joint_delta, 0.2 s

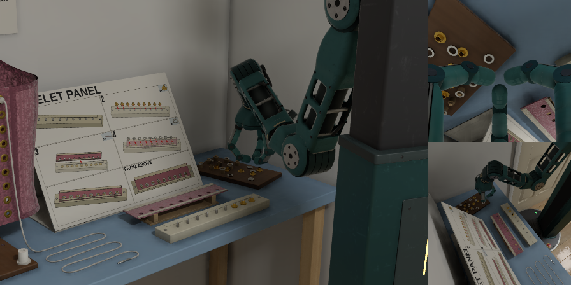R joints -9 14 109 -31 -97 -137, 479 9 814, -1 1 -100, -71 71 1, 12, tips 0 -15 137, 13 7 137, -12 7 137. Torso joints 617. Base. Camera -1028 729 1391, 88 -36 -30, -37 -93 3

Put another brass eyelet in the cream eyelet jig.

R552557401511552503501t500500500i500500500m500500500 B500500500
